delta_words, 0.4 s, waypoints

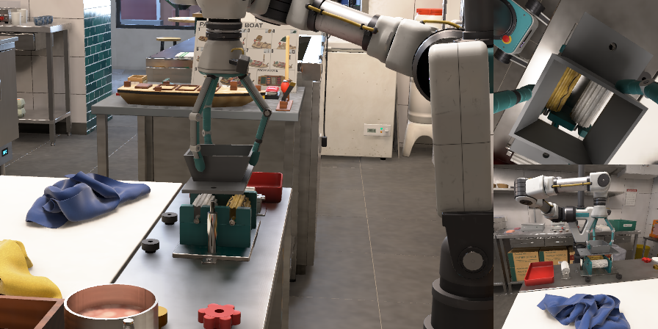R -37 311 1380, 0 100 0, -99 0 10, 102, tips 0 -52 199, 52 28 200, -53 29 200. Base. Camera 1309, 0 23 97, 100 -2 0

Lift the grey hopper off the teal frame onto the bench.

R left 9 up 8 near 65 cw 22 close 15t500510499i473491498m526491498
